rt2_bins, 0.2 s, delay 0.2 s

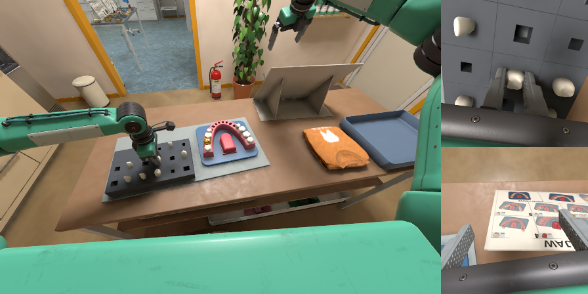R 821 -307 341, 42 -4 -91, 23 -96 15, 110. L 471 224 61, 1 -1 -100, -98 -18 -1, 23. Base. Camera 131 -4 545, 62 -4 -78, -6 -100 0

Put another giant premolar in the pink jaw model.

0 128 128 128 128 128 128 0 128 127 146 128 128 128 254 128 128 128
